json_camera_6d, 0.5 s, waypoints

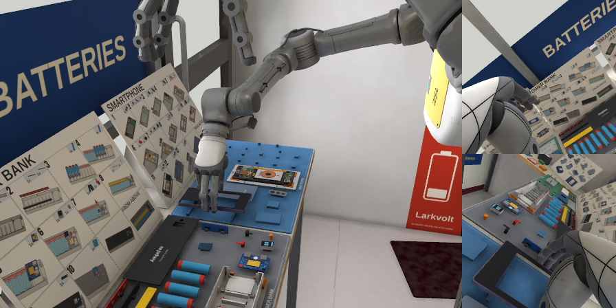R -36 106 1085, 3 90 43, -27 42 -87, 77, tips 11 4 134, 26 97 135, 7 97 136, -11 46 60. L -37 -126 540, 1 90 43, 96 11 -25, 104, tips 9 10 133, 25 -112 135, 6 -113 135, -11 -113 131. Base. Camera 1464, -1 -90 -43
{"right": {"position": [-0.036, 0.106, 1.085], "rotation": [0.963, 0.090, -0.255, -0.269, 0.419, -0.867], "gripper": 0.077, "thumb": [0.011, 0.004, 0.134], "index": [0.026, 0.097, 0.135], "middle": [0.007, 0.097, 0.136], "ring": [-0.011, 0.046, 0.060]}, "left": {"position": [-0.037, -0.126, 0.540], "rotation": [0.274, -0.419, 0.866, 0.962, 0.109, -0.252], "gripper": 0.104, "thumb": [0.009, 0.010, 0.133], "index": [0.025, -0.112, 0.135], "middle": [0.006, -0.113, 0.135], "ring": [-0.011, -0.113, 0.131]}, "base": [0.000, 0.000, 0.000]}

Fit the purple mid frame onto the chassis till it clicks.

{"right": {"position": [0.054, 0.056, 1.182], "rotation": [0.963, 0.090, -0.255, -0.269, 0.419, -0.867], "gripper": 0.063, "thumb": [0.012, 0.013, 0.135], "index": [0.025, 0.094, 0.136], "middle": [0.007, 0.094, 0.135], "ring": [-0.011, 0.045, 0.061]}, "left": {"position": [-0.036, -0.127, 0.540], "rotation": [0.274, -0.419, 0.866, 0.962, 0.108, -0.252], "gripper": 0.104, "thumb": [0.009, 0.010, 0.133], "index": [0.025, -0.112, 0.135], "middle": [0.006, -0.113, 0.135], "ring": [-0.011, -0.113, 0.131]}, "base": [0.000, 0.000, 0.000]}
